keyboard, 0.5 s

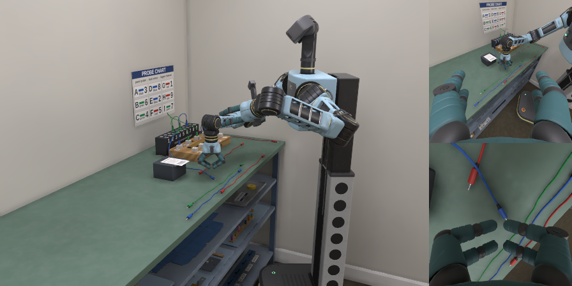R -14 631 1717, 0 100 0, 100 0 5, 7, tips 19 -12 109, 19 12 109, -19 12 109, -19 -12 109. L 91 293 1297, -31 40 86, 94 0 33, 112, tips 19 66 131, 19 -66 131, -19 -66 131, -19 66 131. Base. Camera 685, 0 28 96, 100 0 0

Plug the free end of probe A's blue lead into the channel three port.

R> a7 f36 w26 q23
